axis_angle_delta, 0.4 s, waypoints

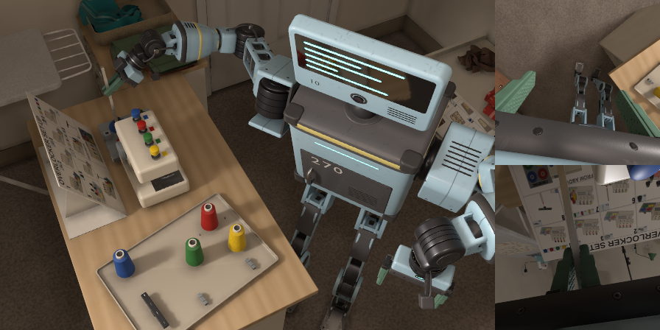R 153 -780 293, 68 -44 -59, 55 84 0, 9. L 388 254 406, 1 -1 -100, 7 -100 1, 110. Base. Camera 961 176 1430, -54 -30 -79, -50 87 1

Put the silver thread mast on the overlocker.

right position: -0.2 0.0 -3.6; rotation: 0.27 0.80 -0.54 0.2; gripper: 0.0
left position: 0.0 0.0 0.1; rotation: 0.39 0.86 -0.33 0.1
base: 0.0 0.0 0.0
